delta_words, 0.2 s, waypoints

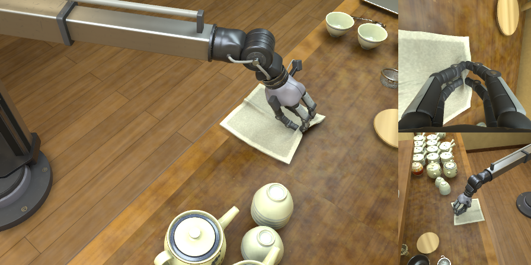R 270 753 620, 55 82 -14, 65 -53 -54, 0, tips 18 -2 147, 18 7 148, -18 6 147, -18 -10 146. Camera 791, 1 79 61, 100 -1 0

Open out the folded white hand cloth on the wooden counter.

R tipaway 0t500508491i500482486m500484487r500519488
